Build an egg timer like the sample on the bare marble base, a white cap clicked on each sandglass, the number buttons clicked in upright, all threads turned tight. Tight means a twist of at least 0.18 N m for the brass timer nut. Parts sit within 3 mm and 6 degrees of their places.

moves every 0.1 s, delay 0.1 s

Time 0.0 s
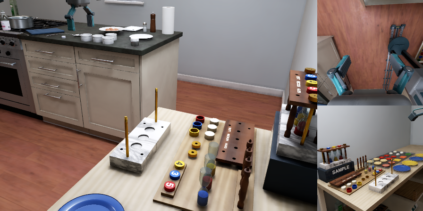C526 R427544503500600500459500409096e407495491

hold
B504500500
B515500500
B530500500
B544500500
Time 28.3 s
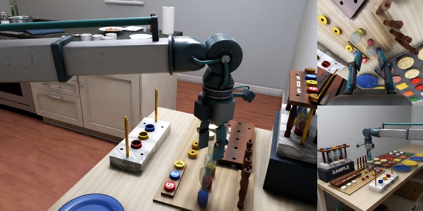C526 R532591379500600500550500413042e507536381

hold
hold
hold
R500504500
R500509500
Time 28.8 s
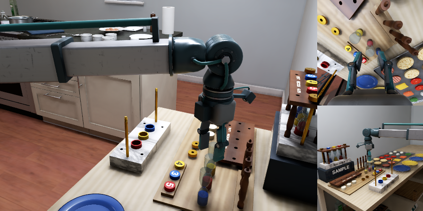C526 R532592379500600500550500413042e507536380

R500514500
R500517500
R500516500
R500514500
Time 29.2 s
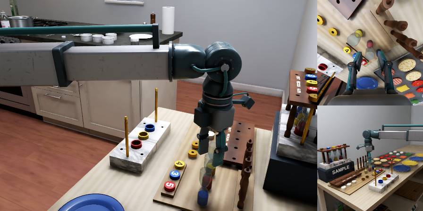C526 R532596379500600500550500413042e507540380

R500510500
R500507500
hold
hold
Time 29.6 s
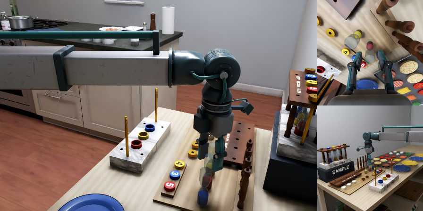C526 R532599379500600500550500413042e507543380

R500500500500500500479
hold
hold
hold
hold
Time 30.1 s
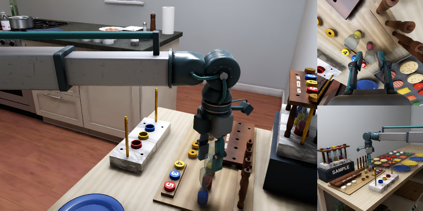C526 R532599379500600500550500413035e507543380

hold
R500499500
R500494500
R499485501
R495471504
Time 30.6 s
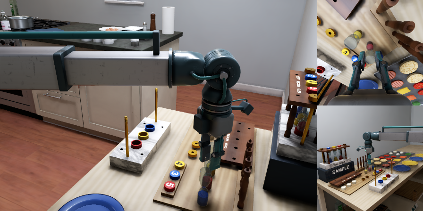C526 R532599379500600500550500413025e507543380

R488460509
R475457519
R462463529
R452476537
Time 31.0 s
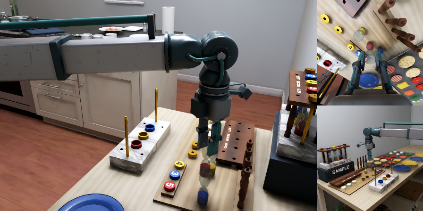C526 R529588381500600500550500413025e504534383

R446488541
R444495543
R443498543
R442500544
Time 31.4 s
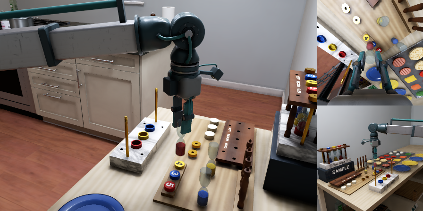C526 R513582394501600500550500413025e488528393

R442501543
R446506541
R452511536
R464515527
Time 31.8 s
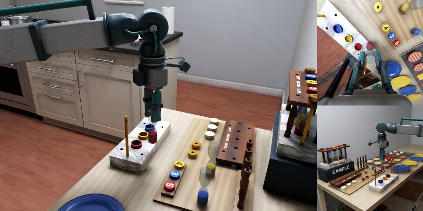C526 R495583407501600500550500413025e470529405

R475515519
R487511510
hold
hold
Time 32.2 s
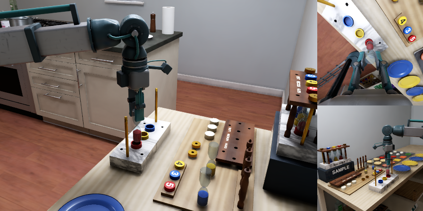C526 R485587414500600500550500413025e460533411

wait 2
R500501500
R500502500499500501500
R500504500
R500506500
